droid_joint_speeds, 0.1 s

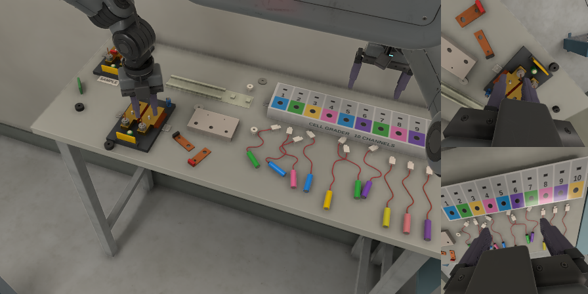R joints -9 2 -14 102 -4 -93 19, 367 -154 185, 0 0 -100, 0 -100 0, 94. L joints -4 64 -56 104 -35 -38 -51, 184 356 98, 0 0 -100, -52 85 0, 31. Torso joints 750. Base. Camera -435 -39 819, 61 20 -77, 33 -94 2

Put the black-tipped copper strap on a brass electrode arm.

[0.00, 0.00, 0.00, 0.00, 0.00, 0.00, 0.00, 0.00, -0.05, -0.64, 0.15, -0.24, -0.05, -0.41, 1.03, 0.67, 0.000, 0.000, 0.000, 0.00]
